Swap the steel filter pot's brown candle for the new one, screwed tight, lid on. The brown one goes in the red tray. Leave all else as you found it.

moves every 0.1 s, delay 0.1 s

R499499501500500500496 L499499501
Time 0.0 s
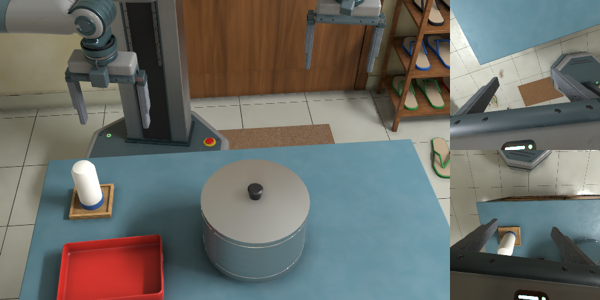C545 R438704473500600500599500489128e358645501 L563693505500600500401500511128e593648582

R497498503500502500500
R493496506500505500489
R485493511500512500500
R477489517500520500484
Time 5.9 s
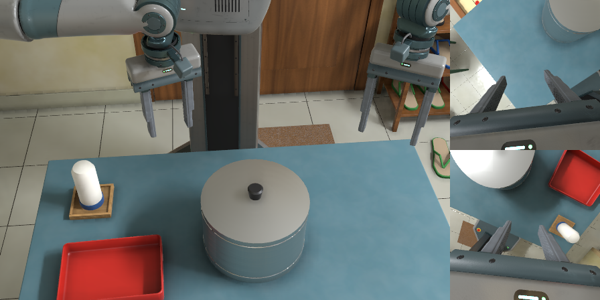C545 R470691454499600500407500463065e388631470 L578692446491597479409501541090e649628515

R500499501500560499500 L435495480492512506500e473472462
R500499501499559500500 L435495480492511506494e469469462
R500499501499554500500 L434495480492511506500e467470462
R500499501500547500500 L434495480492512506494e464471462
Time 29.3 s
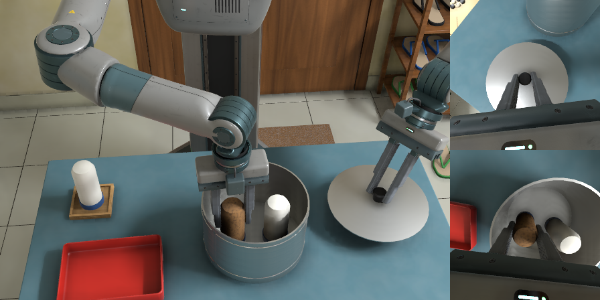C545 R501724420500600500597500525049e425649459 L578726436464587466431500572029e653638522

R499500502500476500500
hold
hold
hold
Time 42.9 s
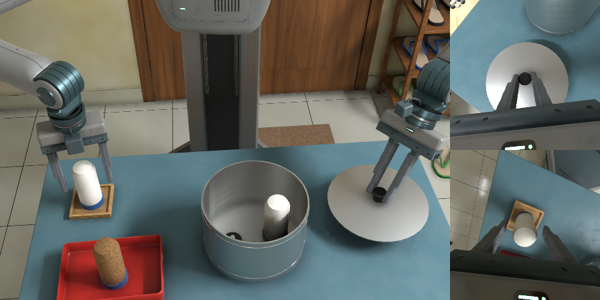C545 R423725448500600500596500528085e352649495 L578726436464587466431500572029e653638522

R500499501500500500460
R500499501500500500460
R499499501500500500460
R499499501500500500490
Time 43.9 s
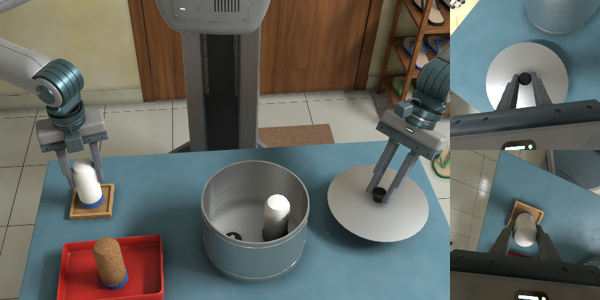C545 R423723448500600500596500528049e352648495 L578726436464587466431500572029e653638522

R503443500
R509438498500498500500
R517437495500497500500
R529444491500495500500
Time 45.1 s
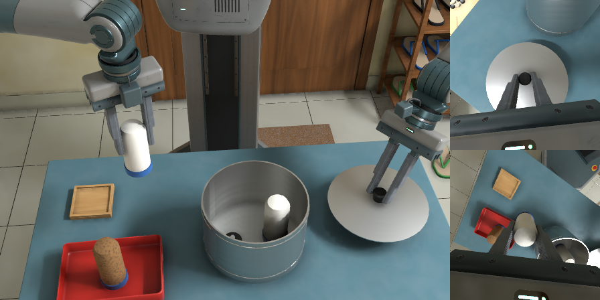C545 R458686435499600501589500545049e382626473 L578726436464587466431500572029e653638522

R561500480499490499500e561501477
R561500479499491500500
R561500479499491500500
R558500480499491500500
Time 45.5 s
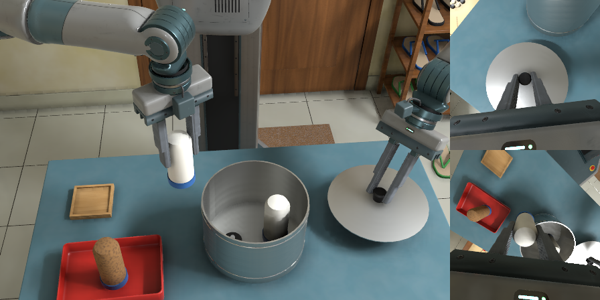C545 R477686429500600501584500555049e403625465 L578726436464587466431500572029e653638522

R552501483499492499500
R539503487499493499500
R524507492
R510507496
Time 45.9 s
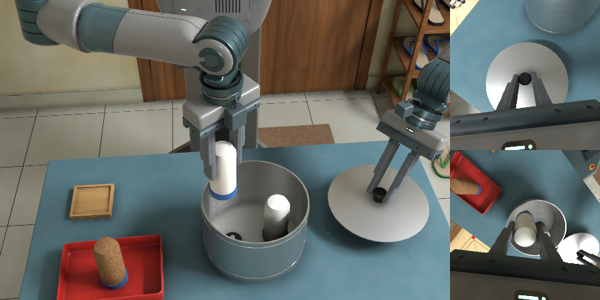C545 R497687422499600501578500563049e424627461 L578726436464587466431500572029e653638522

hold
hold
R499499502
hold
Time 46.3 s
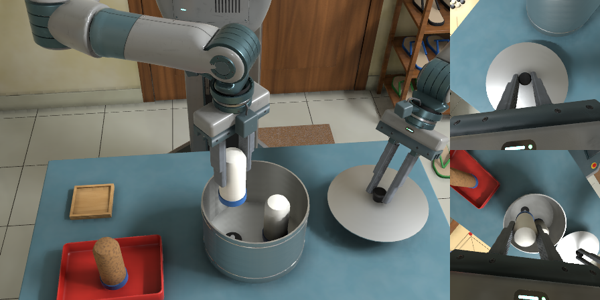C545 R501689420500600500576500565049e426628461 L578726436464587466431500572029e653638522

hold
R499503501500499500500
R499509501500497500500
R499521501500496500500
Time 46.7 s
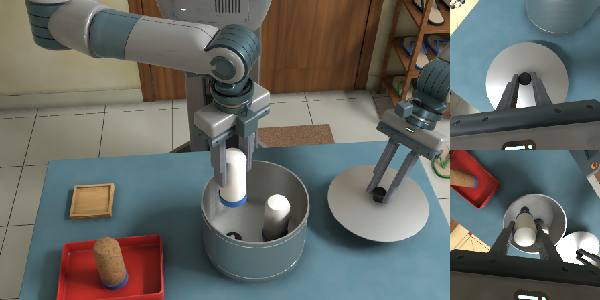C545 R501690420500600500576500565049e426628461 L578726436464587466431500572029e653638522

R499531502500496500500
R498541502
R498546501
R498549501
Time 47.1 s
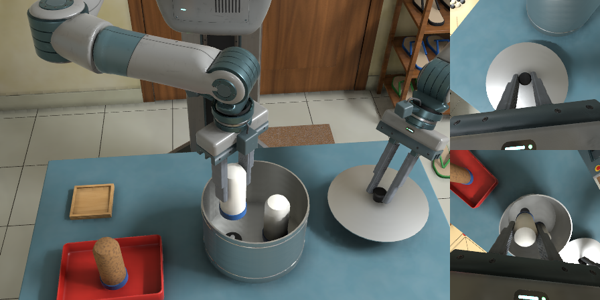C545 R501699420500600500573500569049e426634460 L578726436464587466431500572029e653638522

R499547501
R500539502
R500530502
R500520502
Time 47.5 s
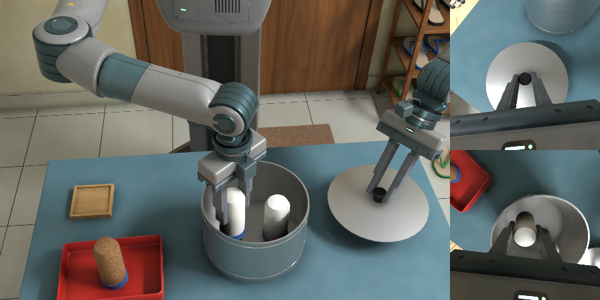C545 R501718420500600500573500569049e426644459 L578726436464587466431500572029e653638522

R499514501
R499509501
R499507501
hold
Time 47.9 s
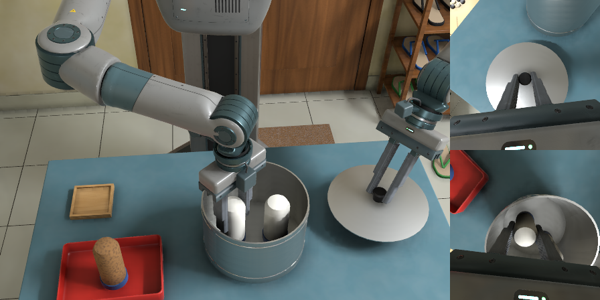C545 R501724420500600500573500569049e426648459 L578726436464587466431500572029e653638522

hold
hold
R499502501500523500500
R499502501499546500500
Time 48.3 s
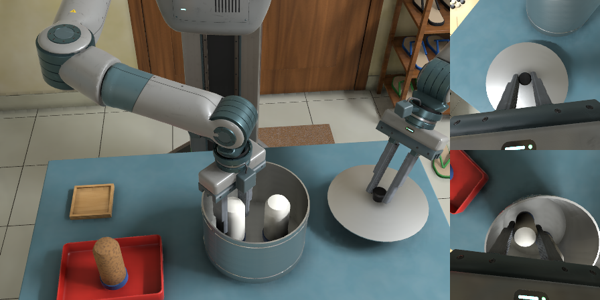C545 R501724420500600500574500568049e426648459 L578726436464587466431500572029e653638522

R499502501499564500500
R499501501499566500500e502500500
R500501502499555500500
R500500502499543500500
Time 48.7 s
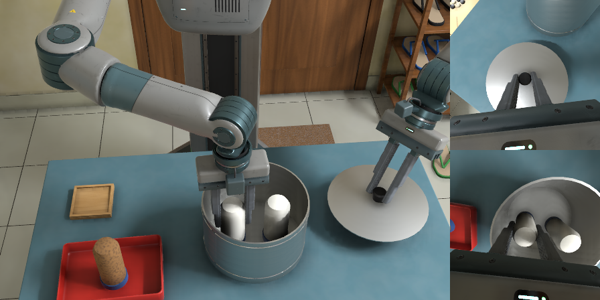C545 R501724420500600500600500504049e426648459 L578726436464587466431500572029e653638522

R500500502499544500500
R500500502499553500500
R500500502500561500500
R500500501500564500500
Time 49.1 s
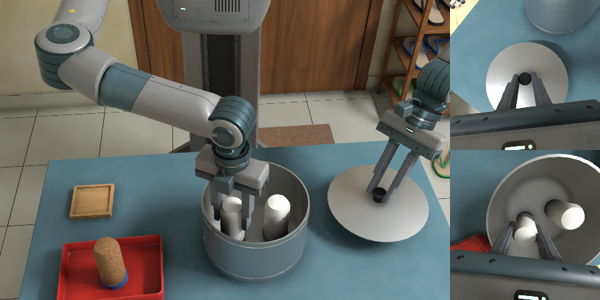C545 R501724420500600500586500449049e426648459 L578726436464587466431500572029e653638521

R500500501500565500500
R500500501500566500500e505497499
R500500501500566500500
R501500501500566500500
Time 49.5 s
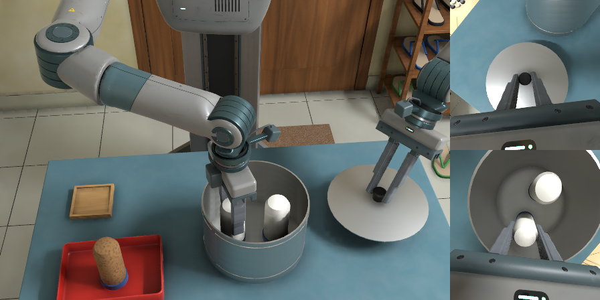C545 R501724420500600500525500403049e425648459 L578726436464587466431500572029e653638521

R501499501500566500500
R501499501500566500500
R500499501500566500500
R500499501500566500500
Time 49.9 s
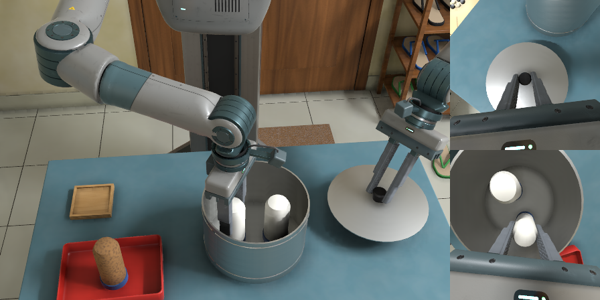C545 R501724420500600500458500409049e425647459 L578726436464587466431500572029e653638521

R500499501500566500500
R500499501500565500500
R500499501500565500500
R500499501500566500500
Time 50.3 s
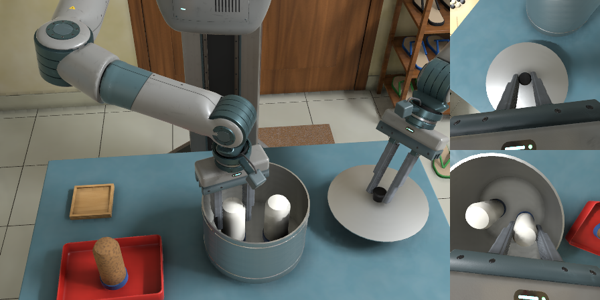C545 R501724420500600499403500475049e425646459 L578726436464587466431500572029e653638522

R500499500500566500500
R500499500500566500500
R500499500500566500500
R499499501500566500500
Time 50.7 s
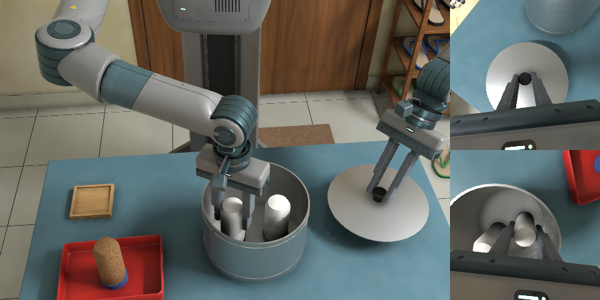C545 R501724420500600500410500543049e426646459 L578726436464587466431500572029e653638522

R499499501500566499500
R499499501500562499500
R499499501500544499500
hold
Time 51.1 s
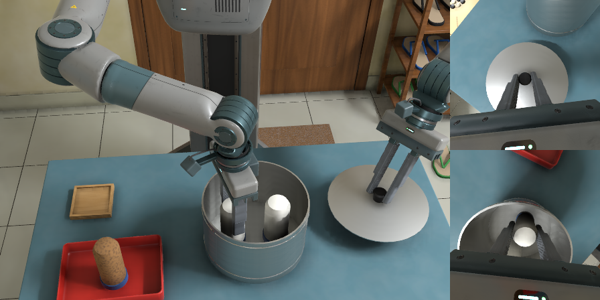C545 R501724420500600500466500594049e426646459 L578726436464587466431500572029e653638521

hold
hold
hold
R499499501500477499511
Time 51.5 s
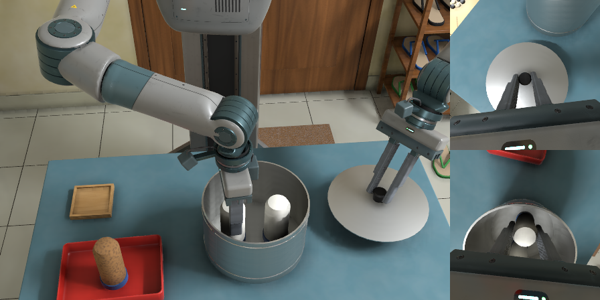C545 R501724420499600500485500599049e426646459 L578726436464587466431500572029e653638522

R499499501500454499500
R499499501500437500500
R499499501500432500500
R500499501500431500500
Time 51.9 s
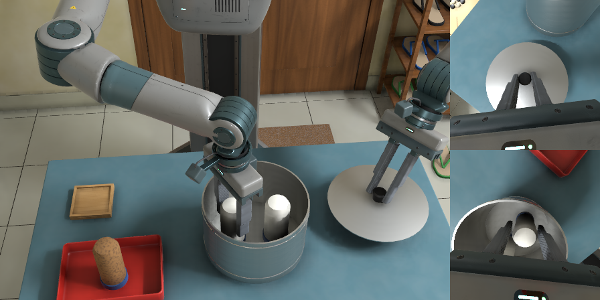C545 R501724420500600500437500578060e426646459 L578726436464587466431500572029e653638522

R500499502500431500500
R500499502500431499500
R499499502500431499500
R499499501500431500500
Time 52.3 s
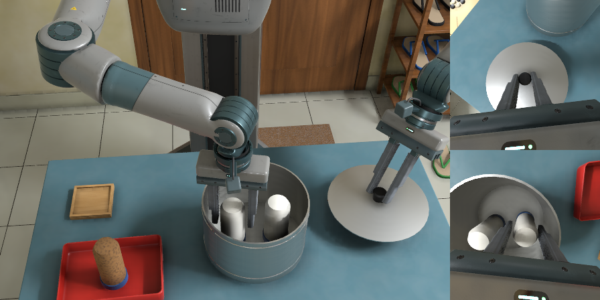C545 R501724420500600500400500505060e426647459 L578726436464587466431500572029e653638522

R499499501500431500500
R499499501500430500500
R499499501500430500500
R499499501500431500500
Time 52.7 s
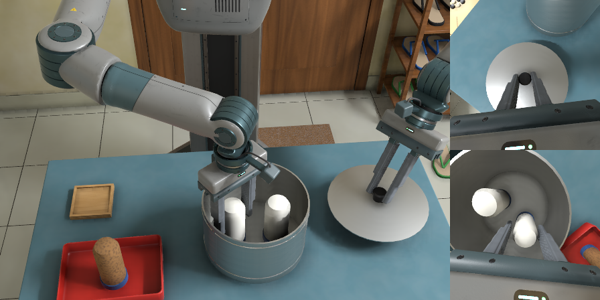C545 R501724420500600500422500437060e426647459 L578726436464587466431500572029e653638522

R499499501500431499500
R499499501500431499500
R499499501500431500500
R499499501500431500500
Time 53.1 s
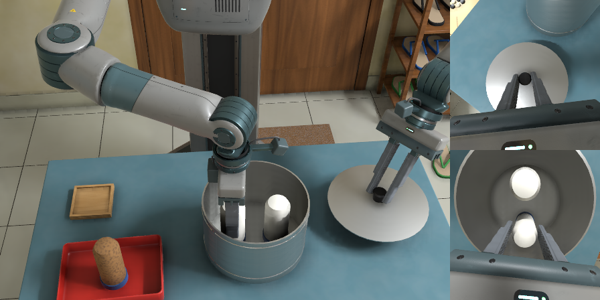C545 R501724420500600500495500400060e426648459 L578726436464587466431500572029e653638522

R499499501500431500500
R499499501500431500500
R499499501500431500500
R499499502500431500500
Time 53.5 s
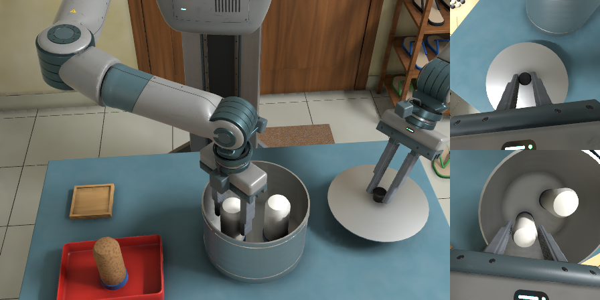C545 R501724420500600500578500437060e426648459 L578726436464587466431500572029e653638522

R499498502500431500500
R499498501500431500500
R499498501500438500460
R499499501500477500460
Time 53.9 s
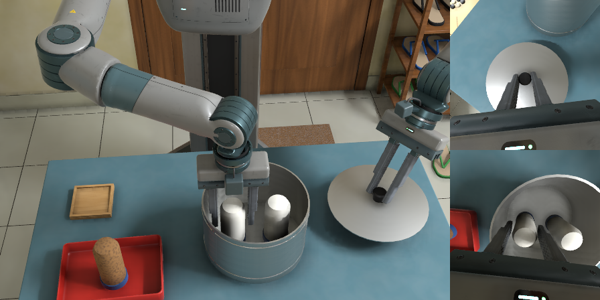C545 R501724420500600500600500505060e426649459 L578726436464587466431500572029e653638522

R500499502500521500460
R500499501500554500490e501498501
R500499501500566500490
R500499501500569500490
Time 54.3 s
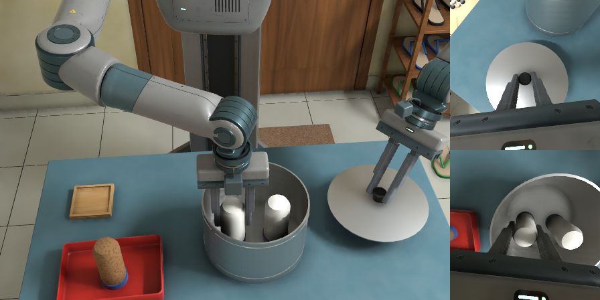C545 R501724420500600500600500493049e426648459 L578726436464587466431500572029e653638522

R500499501500569500500
R500499501500569500500
R500499501500570500500
R500499501500570500500
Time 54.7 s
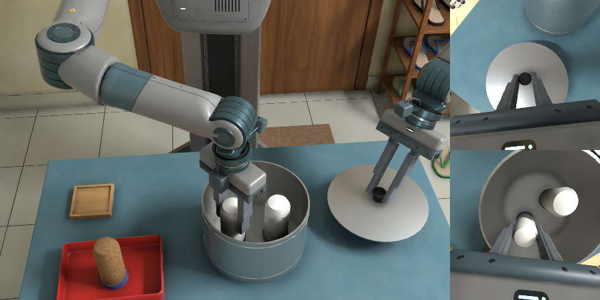C545 R501724420500600500562500421049e426648459 L578726436464587466431500572029e653638521

R500499501500569500500
R500499501500569500500
R500499501500569500500
R500499501500569500500
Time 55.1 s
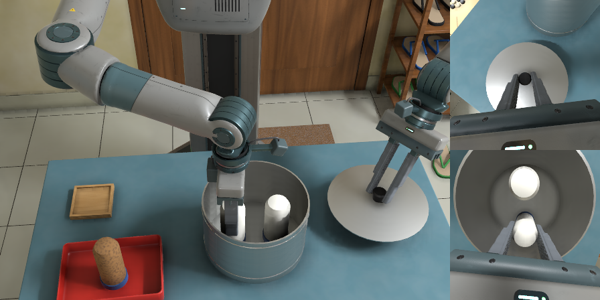C545 R501724420500600500482500402049e426648459 L578726436464587466431500572029e653638521

R500499501500569500500
R500499501500569500500
R500499501500570500500e505497499
R500499501500570500500
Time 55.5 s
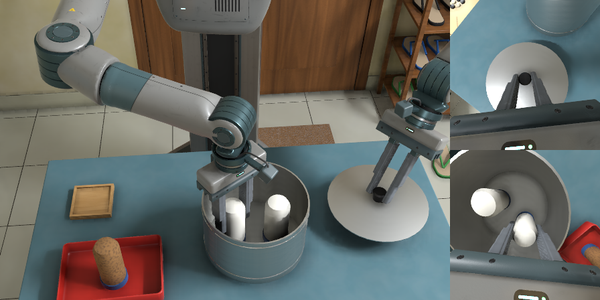C545 R501724420500600500415500447049e426648459 L578726436464587466431500572029e653638521

R500499501500569500500
R500499501500569500500
R500499501500569500500
R500498501500569500500
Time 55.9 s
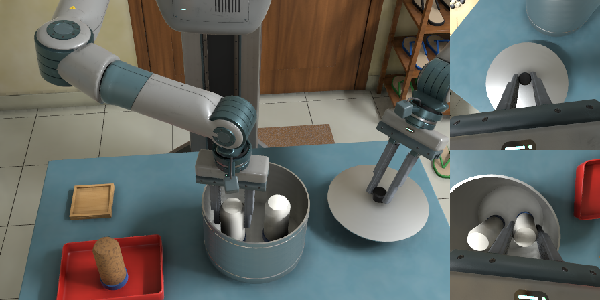C545 R501724420500600500404500528049e426646459 L578726436464587466431500572029e653638522

R499498501500569500500
R499498501500569500500
R499498501500566500500
R499498501500546500500
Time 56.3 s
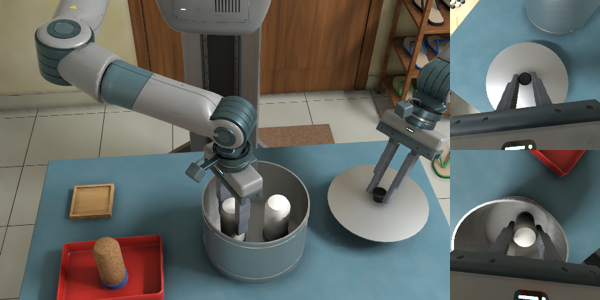C545 R501724420500600500456500590049e426646459 L578726436464587466431500572029e653638522

R499498501500524500500
hold
hold
hold
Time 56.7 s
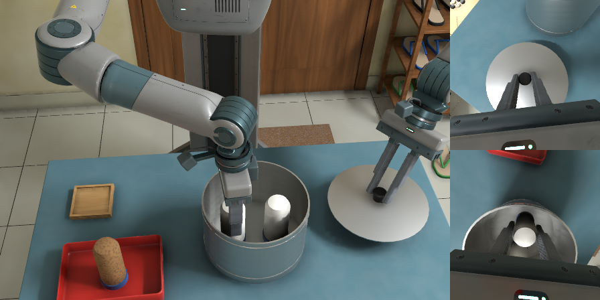C545 R501724420500600500485500599049e426646459 L578726436464587466431500572029e653638522

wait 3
R499497501
hold
hold
R499497501500477500510
R499497501500454500500
R499498502500437500500
R499500502500432500500
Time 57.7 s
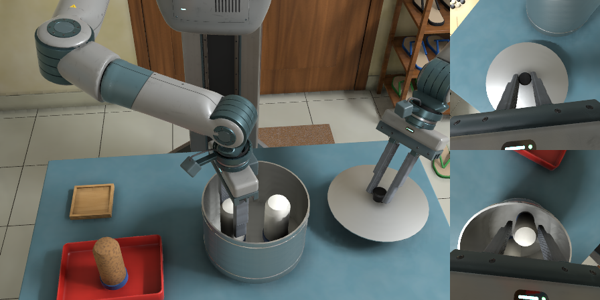C545 R501724420500600500454500589059e426645459 L578726436464587466431500572029e653638522

R499500501500431500500
R499499501500430500500
R500499501500431500500
R500499502500431500500
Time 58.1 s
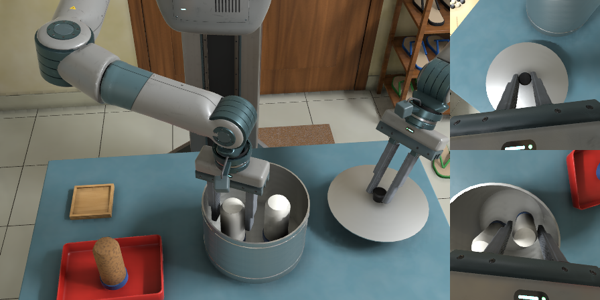C545 R501724420500600500403500526059e426646459 L578726436464587466431500572029e653638522

R500499502500431500500
R499499502500431500500
R499499501500431500500
R499499501500431500500
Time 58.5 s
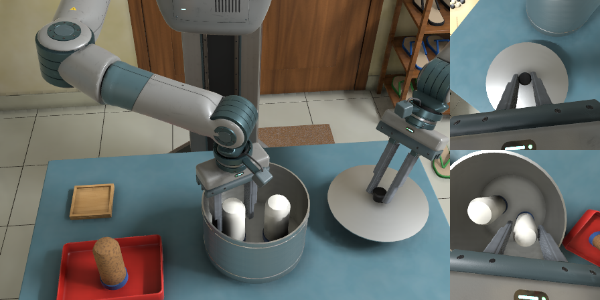C545 R501724420500600500411500455059e426647459 L578726436464587466431500572029e653638522

R499499501500430500500
R499499501500430500500
R499499501500431500500
R499499501500431500500
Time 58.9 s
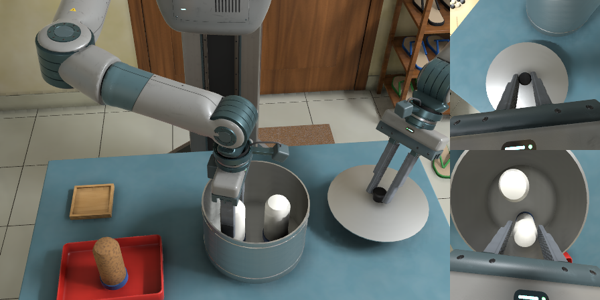C545 R501724420500600500474500403059e426647459 L578726436464587466431500572029e653638522

R499499501500431500500
R499499502500431500500
R499498502500431500500
R499498501500431500500
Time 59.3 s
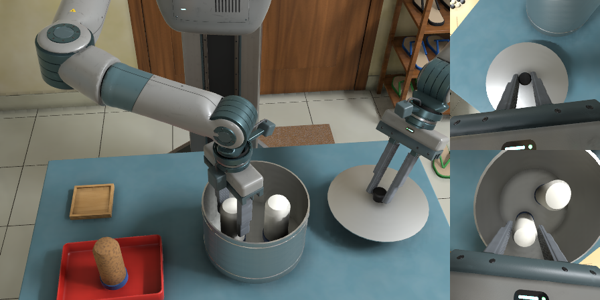C545 R501724420500600500554500416059e426648459 L578726436464587466431500572029e653638522

R499499501500431500500
R499499501500431500500
R499499501500431500500
R499498501500438500460
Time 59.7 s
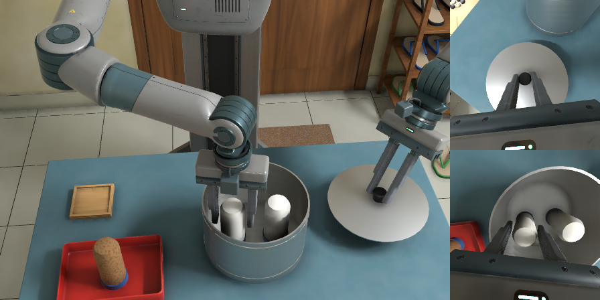C545 R501724420500600500599500484059e426648459 L578726436464587466431500572029e653638522

R499499501500477500460
R499499501500522500460
R499499501500554500490
R499499501500566500490
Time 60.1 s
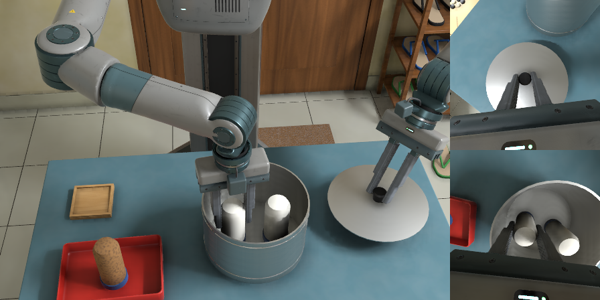C545 R501724420500600500599500512049e426648459 L578726436464587466431500572029e653638522

R499499501500569500490
R499499501500569500500e505497499
R500499501500569500500
R500499501500569500500
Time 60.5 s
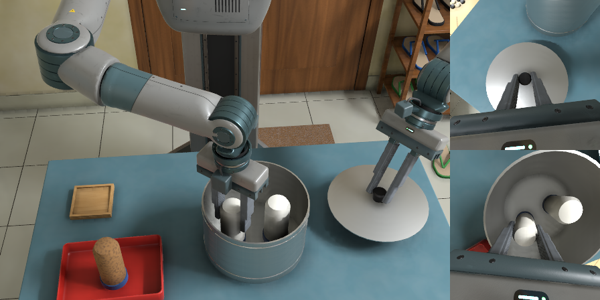C545 R501724420500600500576500436049e426648459 L578726436464587466431500572029e653638522

R500499501500569500500
R500499501500570500500
R500498501500570500500
R500498501500569500500
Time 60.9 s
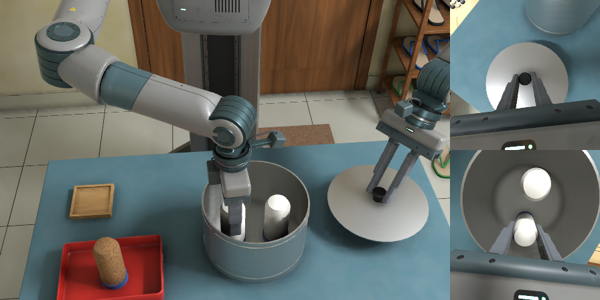C545 R501724420500600500503500400049e426647459 L578726436464587466431500572029e653638522

R500498501500569500500
R500498501500569500500
R500498501500569500500
R500498501500569500500
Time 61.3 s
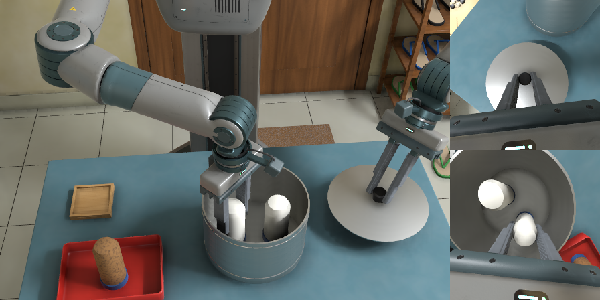C545 R501724420500600500428500431049e426647459 L578726436464587466431500572029e653638522

R500498501500569500500
R500498501500570500500
R500498501500570500500
R500498501500569500500
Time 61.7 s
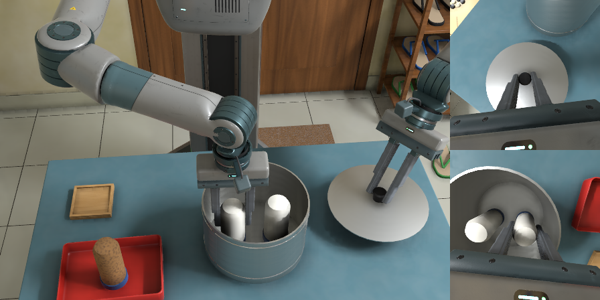C545 R501724420500600500400500497049e426647459 L578726436464587466431500572029e653638522

R499498501500569500500
R499498501500569500500
R499498501500569500500
R499498501500566500500
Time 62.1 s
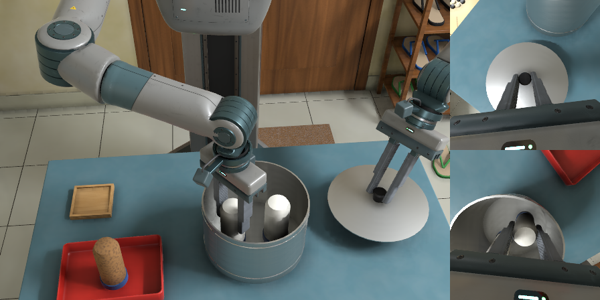C545 R501724420500600500431500572049e426646459 L578726436464587466431500572029e653638522

R499498501500546500500
R499498501500524500500
hold
hold
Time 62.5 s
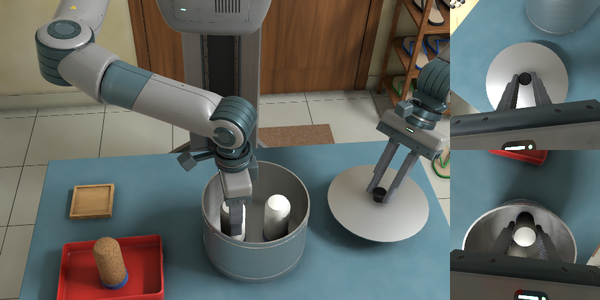C545 R501724420500600500485500599049e426646459 L578726436464587466431500572029e653638522

hold
R499498501500477500511
R499498501500454500500
R499498501500436500500
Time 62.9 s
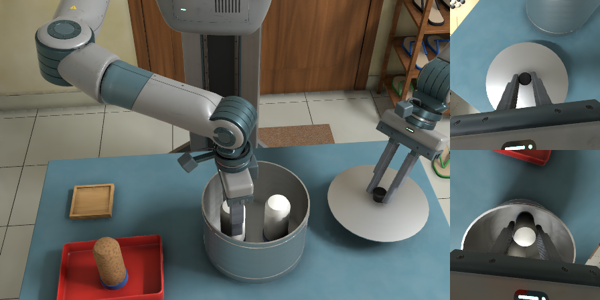C545 R501724420500600500472500596049e426646459 L578726436464587466431500572029e653638522

R499498501500432500500
R499498501500431500500
R499498501500431500500
R500499502500431500500
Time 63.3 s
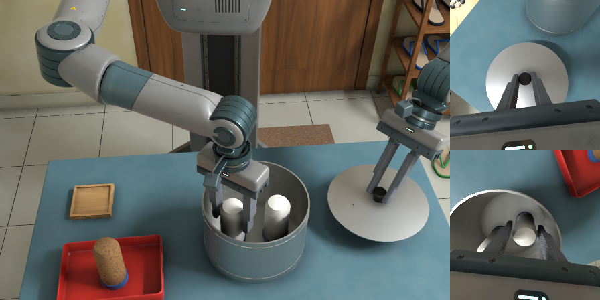C545 R501724420500600500416500555060e426647459 L578726436464587466431500572029e653638522

R500499502500431500500
R499499502500430500500
R499499501500430500500
R499499501500431500500
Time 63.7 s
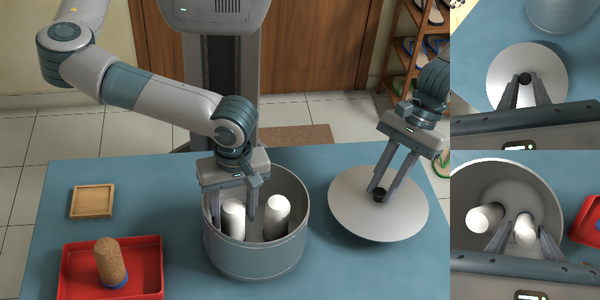C545 R501724420500600500403500474060e426647459 L578726436464587466431500572029e653638522

R499499501500431500500
R499499501500431500500
R499499501500431500500
R499499501500431500500
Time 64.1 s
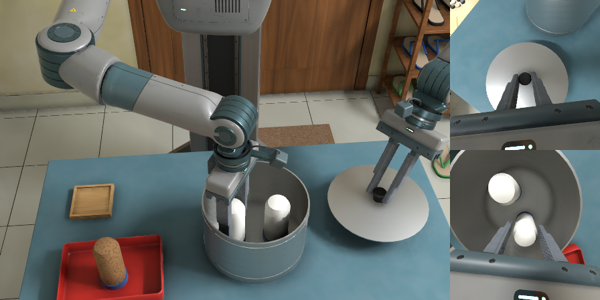C545 R501724420500600500464500407060e426648459 L578726436464587466431500572029e653638522

R499499502500431500500
R499499502500431500500
R499499501500431500500
R499499501500431500500
